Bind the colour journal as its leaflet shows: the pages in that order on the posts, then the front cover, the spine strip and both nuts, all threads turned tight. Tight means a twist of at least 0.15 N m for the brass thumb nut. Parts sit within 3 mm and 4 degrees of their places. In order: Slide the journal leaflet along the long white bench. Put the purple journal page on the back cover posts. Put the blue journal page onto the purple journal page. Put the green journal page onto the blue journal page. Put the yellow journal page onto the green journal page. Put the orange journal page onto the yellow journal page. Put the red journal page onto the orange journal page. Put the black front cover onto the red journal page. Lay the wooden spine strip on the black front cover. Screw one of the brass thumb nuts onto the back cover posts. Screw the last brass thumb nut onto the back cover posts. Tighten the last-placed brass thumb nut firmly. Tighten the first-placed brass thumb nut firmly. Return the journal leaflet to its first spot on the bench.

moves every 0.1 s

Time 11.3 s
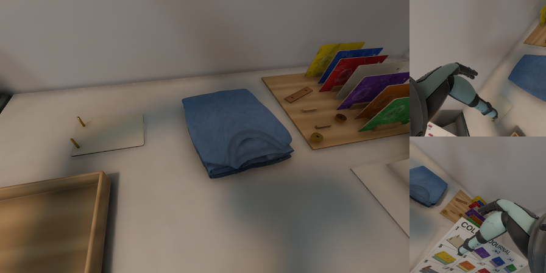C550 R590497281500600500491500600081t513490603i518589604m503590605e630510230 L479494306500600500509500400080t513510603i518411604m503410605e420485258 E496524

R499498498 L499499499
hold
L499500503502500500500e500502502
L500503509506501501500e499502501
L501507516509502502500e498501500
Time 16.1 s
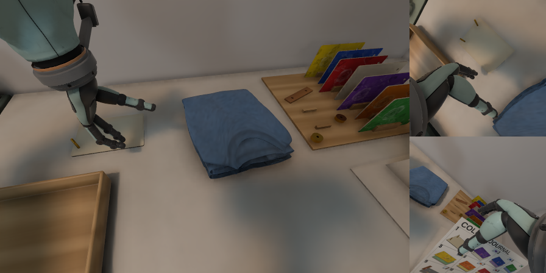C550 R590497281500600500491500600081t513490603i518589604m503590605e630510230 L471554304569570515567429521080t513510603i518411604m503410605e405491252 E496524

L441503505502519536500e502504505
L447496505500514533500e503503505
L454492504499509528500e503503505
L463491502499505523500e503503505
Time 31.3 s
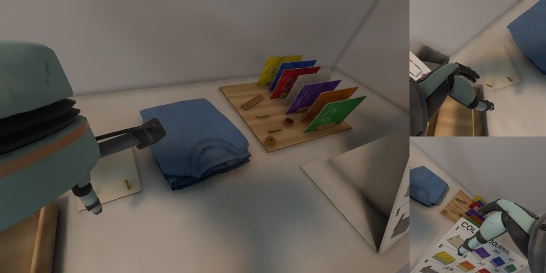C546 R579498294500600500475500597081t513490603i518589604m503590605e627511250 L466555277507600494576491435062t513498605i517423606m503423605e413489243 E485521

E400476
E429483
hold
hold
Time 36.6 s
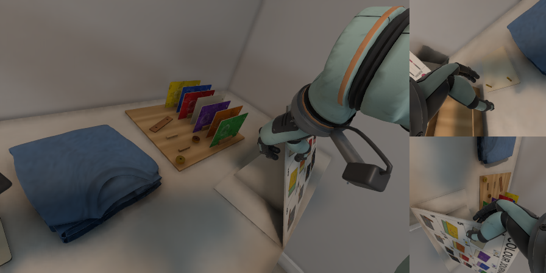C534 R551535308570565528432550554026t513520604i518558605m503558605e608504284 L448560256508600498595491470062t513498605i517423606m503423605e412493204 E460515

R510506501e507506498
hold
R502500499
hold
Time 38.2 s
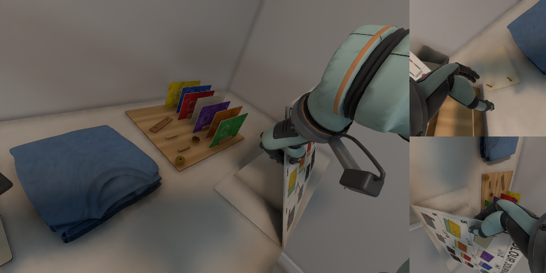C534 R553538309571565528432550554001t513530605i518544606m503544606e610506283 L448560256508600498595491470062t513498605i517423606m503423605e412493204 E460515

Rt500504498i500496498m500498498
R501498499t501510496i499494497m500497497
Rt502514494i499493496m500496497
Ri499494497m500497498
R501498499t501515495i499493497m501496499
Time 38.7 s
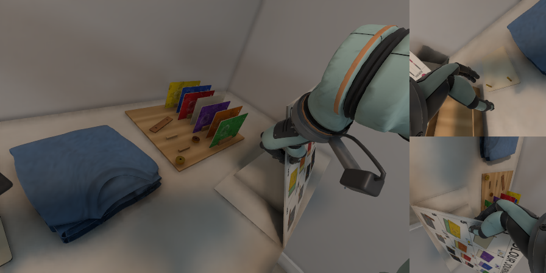C534 R553538309570565528432550554000t513531604i518541605m503542604e610506283 L448560256508600498595491470062t513498605i517423606m503423605e412493204 E460515

R503498502
R505498506
R508498511e504502496
R512499516500501500500
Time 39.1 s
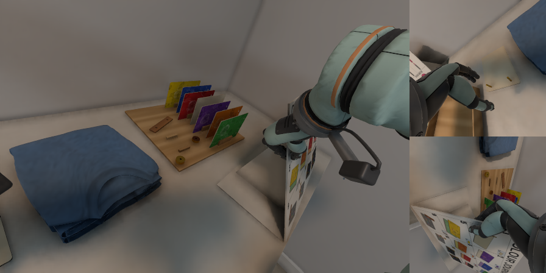C534 R555538313571565528432550554000t513531604i517541605m504542605e612506282 L448560256508600498595491470062t513498605i517423606m503423605e413493204 E460515

R515498520501502500500
R516498523
R516498524500501499500
R516498524500502499500
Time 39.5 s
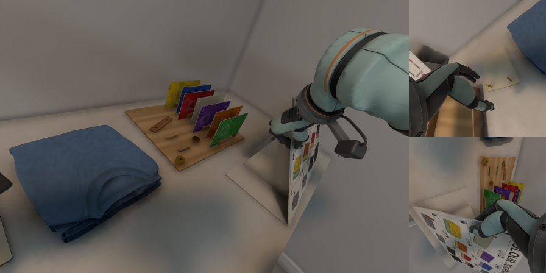C534 R562538324571565525434551556000t513531604i517541605m504542605e615508279 L448560256508600498595491470062t513498605i517423606m503423605e412493204 E460515

R515498523501502500500
R515498522
R513497518501501500500e500507506
R509498513
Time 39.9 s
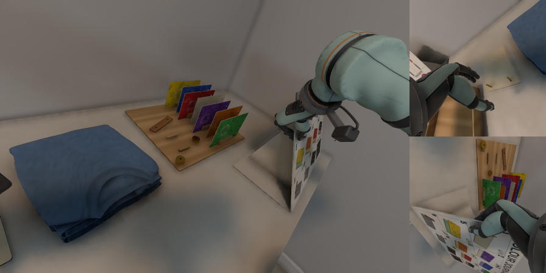C534 R568537333572566524435550557000t513531604i517541605m504542605e616510279 L448560256508600498595491470062t513498605i517423606m503423605e412493204 E460515

R504498507
hold
hold
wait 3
R499497498
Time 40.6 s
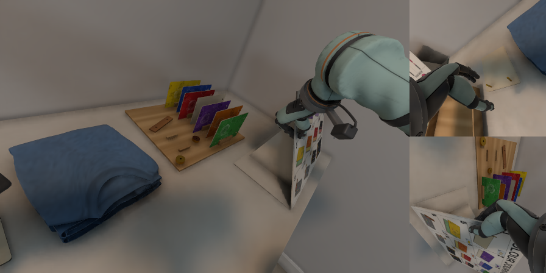C534 R569537335572565524435550558000t513531604i517541605m504542605e616510279 L448560256508600498595491470062t513498605i517423606m503423605e412493204 E460515

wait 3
Rt501508498i500497499m500498499
R499498498t500499500i500501500m500499500
Rm500501500
Rt500499500i500502501m500502500
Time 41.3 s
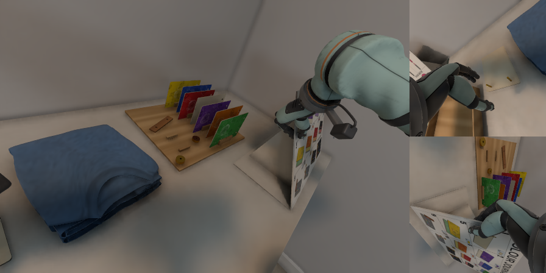C534 R568537335572565524435550558000t513529605i517541605m504542605e616510279 L448560256508600498595491470062t513498605i517423606m503423605e412493204 E460515

Rt500499500i500503501m500503500
Rt500498500i500505501m500504500
Rt500492499i500514500m500510500
Ri500510500m500510500
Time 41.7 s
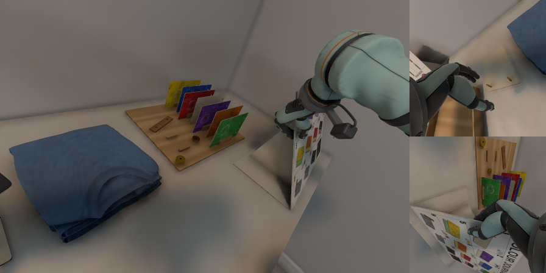C534 R568537335572565524435550558011t513525605i517548607m504549605e616510279 L448560256508600498595491470062t513498605i517423606m503423605e412493204 E460515

Rt500496500i500511500
Rt500501500i501504499
Rm499501500
hold
R500497498
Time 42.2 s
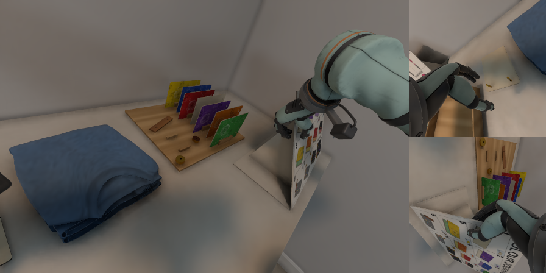C534 R568537335572565524435550558018t513523604i518554605m504555605e616510279 L448560256508600498595491470062t513498605i517423606m503423605e412493204 E460515

R499497498
R497496498
R494493497
R489489495
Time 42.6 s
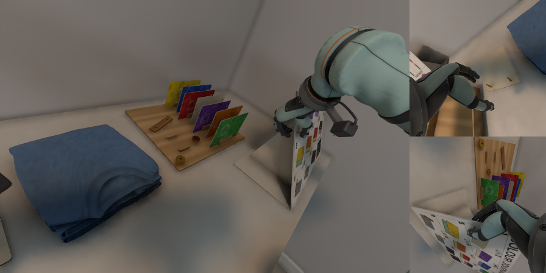C534 R567536334572565524435550558018t513524604i518554605m503555605e615510281 L448560256508600498595491470062t513498605i517423606m503423605e412493204 E460515

R483484492
R480484492
R481486493500500499500
R482488493e481511530
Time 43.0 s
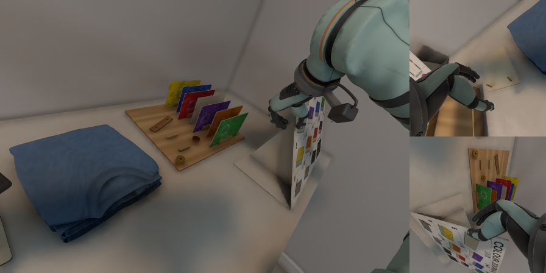C534 R559530331572565524435550557018t513524604i518554605m503555605e609511290 L448560256508600498595491470062t513498605i517423606m503423605e413493204 E460515

R486490494500501500500e485501516
R487491494
R482489492
R482489493
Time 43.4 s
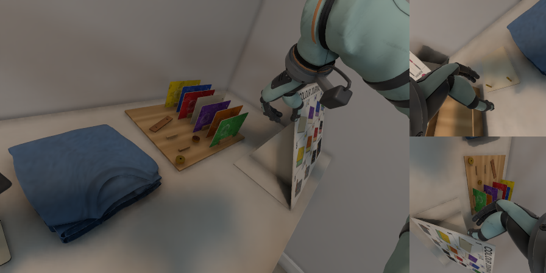C534 R553527329573565523436551558018t513524604i518554605m503555605e603504290 L448559256508600497595491470062t513498605i517423606m503423605e412493204 E460515

R490494496
hold
R501499499500499501500
R501498498
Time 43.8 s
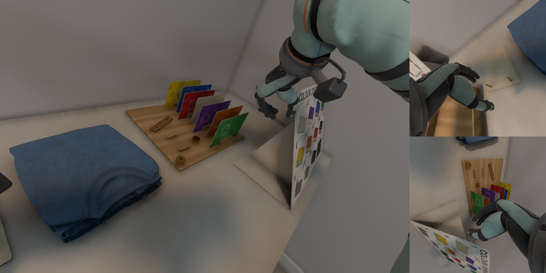C534 R549525328572565524436550558018t513524604i518554605m503555605e601501289 L448560256508600497595491470062t513498605i517423606m503423605e413493204 E460515

R501495497e499493496 L500496498
R501488496501500500500e499473482 L500489497e502492498
R502479495e498453470 L501479497501500500500e505480495
R503472494501500501500e495444466 L502472496e508472493
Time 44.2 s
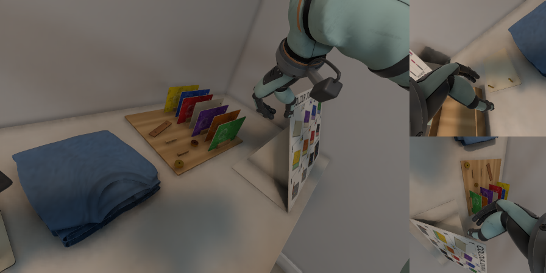C533 R547526330572565524435550558018t513524604i518554605m503555605e600496283 L447560258508600498595492471062t513498605i517423606m503423605e413493203 E460515

R503470496501500501500e491445468 L501471497501500501500e508471493
R501475500e489452476 L499475499e507475494
R499481502e489460485 L498480501e506477496
R498483502e489462488 L499483501500500499500e506478496
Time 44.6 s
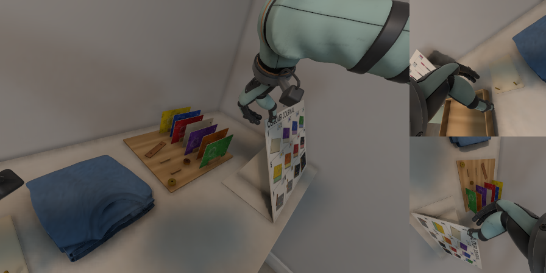C530 R542529337571565526434549557018t513524604i518554605m503555605e591488280 L442564263507600499596493472062t513498605i517423606m503423605e412495206 E460515

R498486501500499500500e488464491 L499486500500500499500e505480498
R498493500499499500500e490473497 L499492499499500499500e504486501
R499499500 L499499500
R499501501
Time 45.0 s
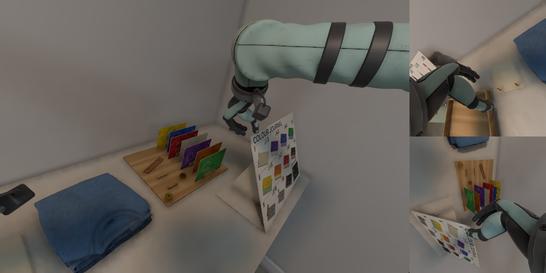C528 R535537344571565526434550556018t513524604i518554605m503555605e582489284 L437572269509600497596491474062t513498605i517423606m503423605e410501211 E460515

R499500501
hold
hold
B498500504
